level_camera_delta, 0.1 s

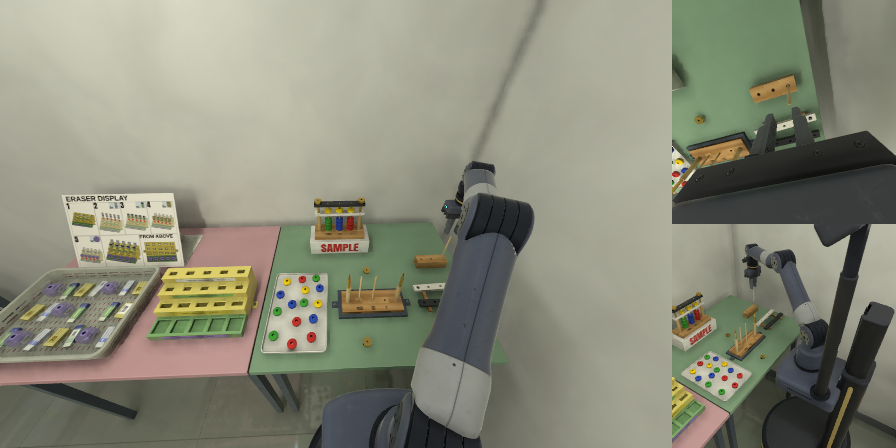R 418 543 599, -1 100 0, 100 1 3, 25. Base. Camera 739, 0 65 76, 100 0 0

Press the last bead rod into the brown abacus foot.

R512506506500500499500 B500500500
